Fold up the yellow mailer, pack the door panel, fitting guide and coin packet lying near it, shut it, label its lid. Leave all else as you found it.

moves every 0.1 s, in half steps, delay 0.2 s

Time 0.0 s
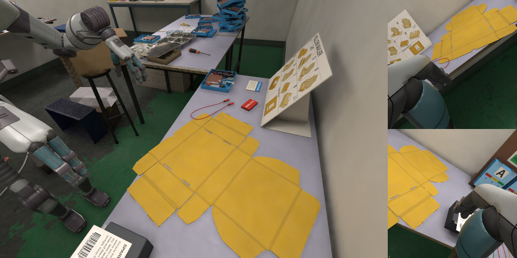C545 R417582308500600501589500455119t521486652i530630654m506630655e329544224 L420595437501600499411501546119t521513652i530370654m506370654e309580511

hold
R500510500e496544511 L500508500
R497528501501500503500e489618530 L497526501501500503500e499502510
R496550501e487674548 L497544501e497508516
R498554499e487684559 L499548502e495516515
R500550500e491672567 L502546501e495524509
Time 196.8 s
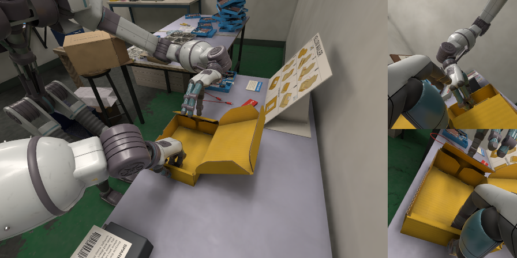C545 R475622328499600498558502581003t515544651i526566652m506571652e365551255 L495598372475577441530564571119t521512652i530370654m505370654e453594507

hold
Lt500499500
Lt500497500
Lt500496501
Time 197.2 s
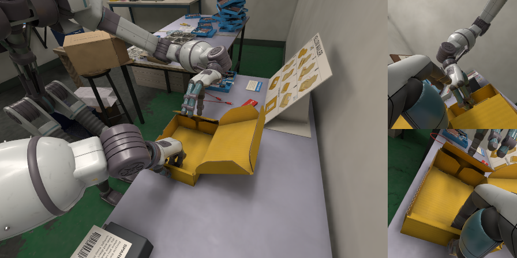C545 R475622328499600498558502581003t515544651i526566652m506571652e365551255 L495598372475577441530564571119t521514651i530370654m505370654e453594507

Lt501495501
hold
hold
hold
hold
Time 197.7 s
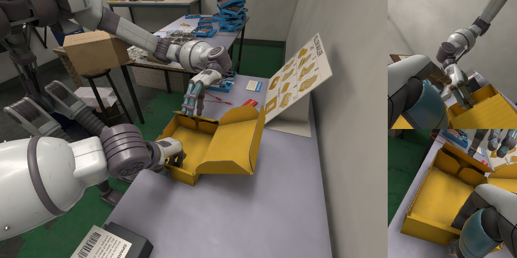C545 R475622328499600498558502581003t515544651i526566652m506571652e365551255 L495598372475577441530564571119t522510651i530370654m505370654e453594507

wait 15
Lt501499501
hold
hold
hold
hold
Lt501499500
hold
hold
hold
hold
hold
hold
hold
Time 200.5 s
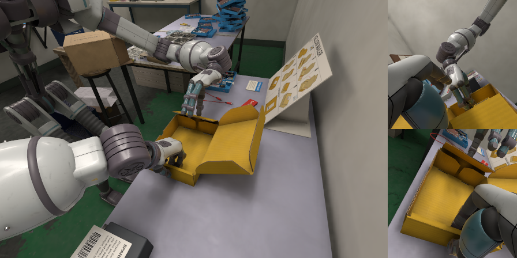C545 R475622328499600498558502581003t515544651i526566652m506571652e365551255 L495598372475577441530564571119t522509652i530370654m505370654e453594507

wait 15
Lt500499500
hold
hold
hold
hold
hold
hold
hold
hold
hold
hold
L504506499497500501500t500494502i500505501m500503500
L508510503t499493502i500508501m500507500
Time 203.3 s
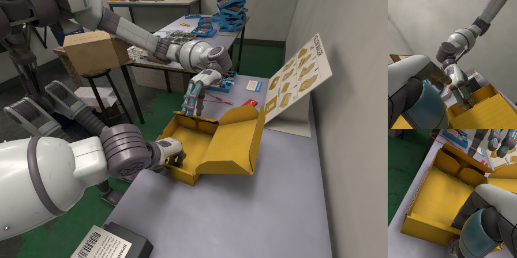C545 R475622328499600498558502581003t515544651i526566652m506571652e365551255 L495598372475577441530564571118t522509652i530370654m505370654e453594507

L509512503497500503500t499493501m500510500
L509512503497500503500t499495500i500505500m500511500
L508512503495502502500i500505500m500506500
L508512503495502502500t499496500i500505500m500505500
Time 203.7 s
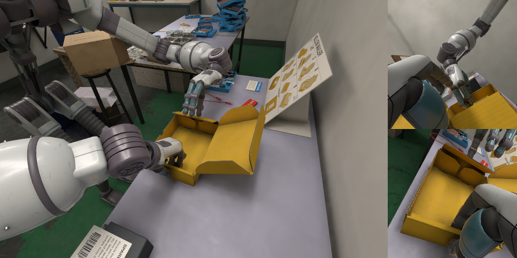C545 R475622328499600498558502581003t515544651i526566652m506571652e365551255 L495599373474576440529566570103t522502654i530379655m506379654e453595507

L508514501495500502500t499496500i500505500m500505500
L510514501497500503500t499496500i500505500m500505500
L508514503495500502500t499497500i500505500m500505500
L508514503495500502500t499497500i500505500m500505501
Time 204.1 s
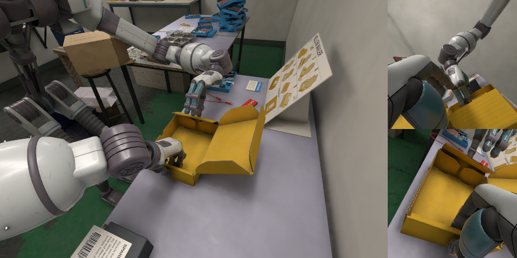C545 R475622328499600498558502581003t515544651i526566652m506571652e365551255 L496600375473574438529568568087t522494654i530386655m506387654e451596507

L508516501495500502500i500505500m500505500
L508516501497500503500t499499500i500502500m500501500
L506516500497500503500t499487499i500510500m500505499
L507516498t500481498i500515499m500508499
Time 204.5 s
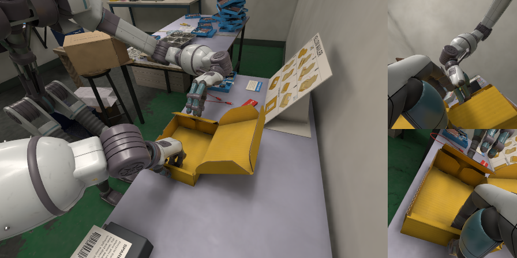C545 R475622328499600498558502581003t515544651i526566652m506571652e365551255 L497601376473572436528570566076t523488654i530392655m506393654e450597508

L507514498t501471495i500521498m500513498
L507510498i500515498m500511499
L505510498t498508501i500494501m500500501
L504512495t497515502i500491502m500499502
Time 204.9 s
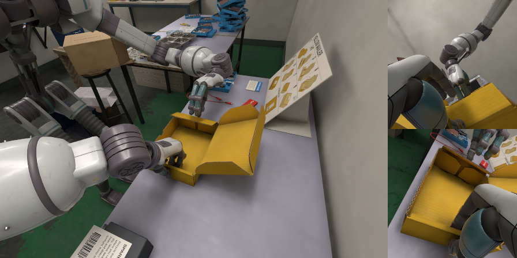C545 R475622328499600498558503581003t515544651i526565652m506570652e365551255 L498603377472571435528570566043t523471652i530411653m506403653e449598508

L506512496t497516501
L507512498t498505500i500502500
L508518501t498502501i500501500
L508520501t499496500i500503499m500502499
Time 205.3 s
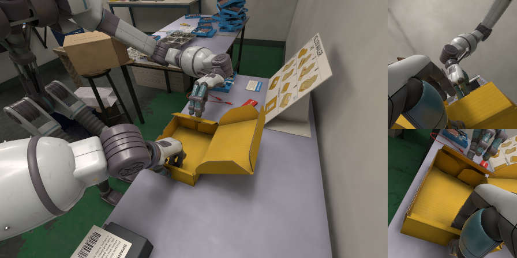C545 R475622328499600498558502581003t515544651i526565652m506571652e365551255 L498603377472571435528571565052t523476653i530404655m506404655e449599508

L509522499t499487499i500510499m500505499
L507522498t500484497i500514498m500508499
L505520498t499485496i500512498m500507499
L504518495500500500500t498494498i500503499m500502499
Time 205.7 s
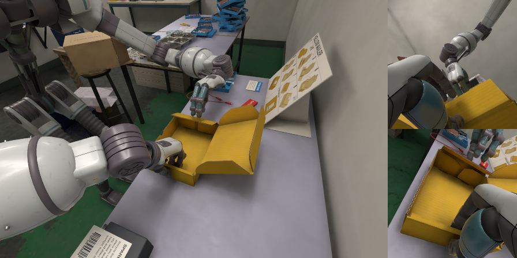C545 R475622328499600498558503581003t515544651i526565652m506570652e365551255 L499605379472571435528571565035t524466652i530413654m506408654e449599508

L505518493t498502501i500495501m500498501
L504518495500502500500t497509502i500491502m500496501
L504522495t497511503m500496501
L503526492504500499500e504496501
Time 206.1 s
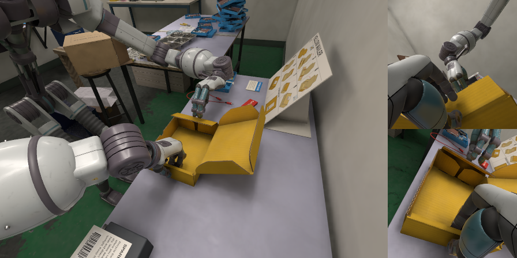C545 R475622328499600498558503581003t515544651i526565652m506571652e365551255 L500607380472571435528570566024t525458650i530416653m506410654e448599508

L500526487515500493500t497506503i500504500m500504500
L498526480526500488500t497507503m500505500
L497528478533500484500i500505499m500505499
L495530477536500483500t497508503i500504499m500504499
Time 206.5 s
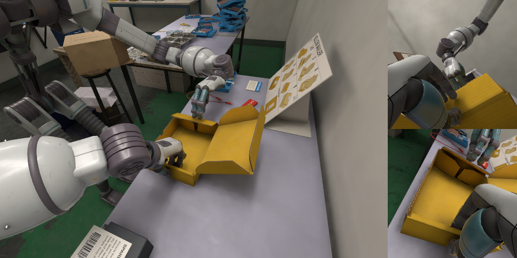C545 R475622328499600498558503581003t515544651i526565652m506570652e365551255 L500609379475578443531562572019t525453649i530415654m506411654e451595509

R499538497 L495534477538500484500t495521506i500499501m500502501
L497538480537500486500t495521506m500499501
L498544480537500486500t496518506
L500552483535500485500t496514505i500502499m500501500e528472480
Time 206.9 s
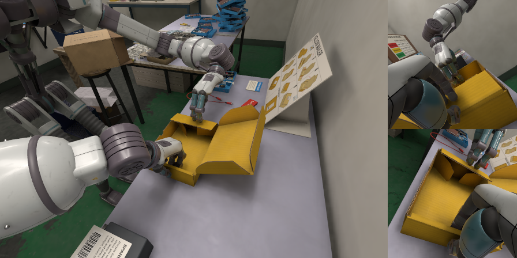C545 R475622328499600498558503581003t515544651i526565652m506571652e365551255 L499609378484591462536541584014t525450648i529416654m506414654e457588509

L500552487522500491500t496511504i500505498m500503499
Lt494523507i501500500m500502500
Lt493528508i500498501
L503546492500502500500t493534509
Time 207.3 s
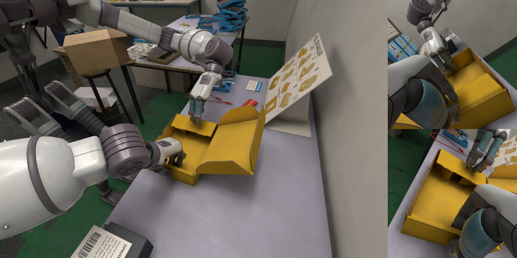C545 R475622328499600498558502581003t515544651i526565652m506571652e365551255 L499611378492598481538521590010t526447646i530419653m506415654e464580506

L504546495t492538508
Lt491541508
Lt491544507
L508544501t490547506i500498500m500499500
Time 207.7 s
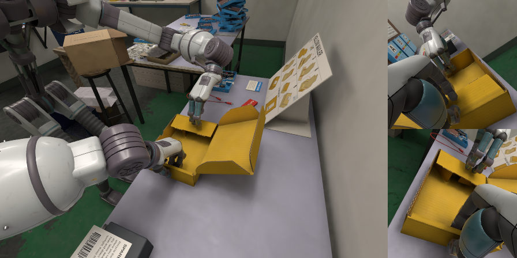C545 R475622328499600498558502581003t515544651i526566652m506571652e365552255 L498610376491598481538521590015t525451648i530416655m506415654e464580505

L508532501495500502500t490546504
R499540497 L508518501490500505500t491536500m500499500
L511502506482502509500t493517498m500495502
L513478511475502510500t497498499
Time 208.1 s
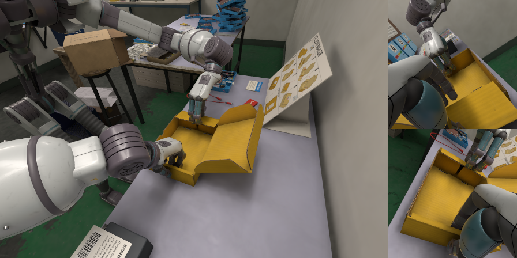C545 R475622328499600498558502581003t515544651i526565652m506571652e365552255 L498611377491598480538522590057t519493655i530414655m506416654e464580506

R497538497 L514480520472500513500t499489501
R497536497 L517488525469500515500t503481501
L521498531467500516500t505477500
L521508535467500516500t505481499e463534521
